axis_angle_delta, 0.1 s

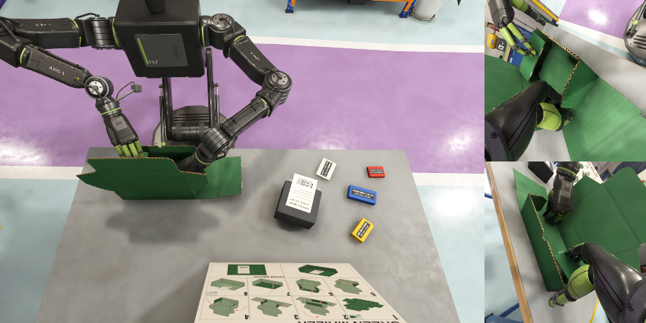R 458 -90 870, 22 -9 -97, 80 59 13, 96, tips 15 -7 124, 22 103 125, 4 104 125, -13 102 122, -28 100 105. L 557 115 819, 34 8 -94, 16 98 14, 0, tips 15 -37 124, 20 -49 125, 4 -49 123, -12 -48 121, -27 -48 108. Base. Camera 922 244 1657, -46 3 -89, 5 100 2

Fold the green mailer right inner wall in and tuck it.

right position: 0.2 -0.8 -0.3; rotation: 0.14 0.23 0.96 7.8; gripper: 9.6; thumb: 0.0 -0.3 0.0; index: -0.1 0.2 0.0; middle: 0.1 0.1 0.1; ring: 0.0 0.3 0.0; little: -0.1 0.3 -0.1
left position: 0.0 0.1 -0.9; rotation: 0.67 0.73 -0.12 0.6; thumb: 0.6 -2.8 -1.3; index: -0.1 1.3 -0.6; middle: 0.0 0.2 -0.1; ring: 0.0 0.2 -0.1
base: 0.0 0.0 0.0
